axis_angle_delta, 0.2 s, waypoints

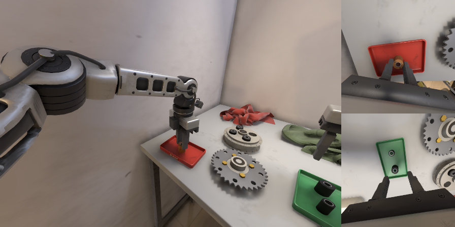R 369 -372 112, 1 1 -100, 64 76 2, 50. L 508 -19 40, 0 0 -100, -85 -52 0, 26. Base. Camera 132 5 335, 91 4 -42, 5 -100 0

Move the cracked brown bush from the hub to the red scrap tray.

right position: -0.3 -1.5 -1.3; rotation: -0.41 0.53 -0.74 1.2
left position: 0.0 0.0 0.0; rotation: 0.84 -0.55 -0.01 0.1; gripper: 0.0
base: 0.0 0.0 0.0
